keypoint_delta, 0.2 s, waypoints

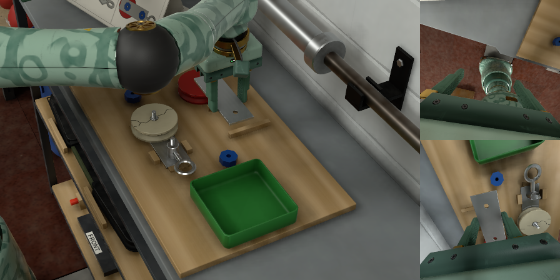R 45 808 1008, 2 100 2, -90 2 -44, 49. L -378 707 1253, 0 100 0, 50 0 -86, 110. Camera 909, 1 67 74, 100 -2 0

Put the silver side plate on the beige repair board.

R540506513493500496510501505 L500500500
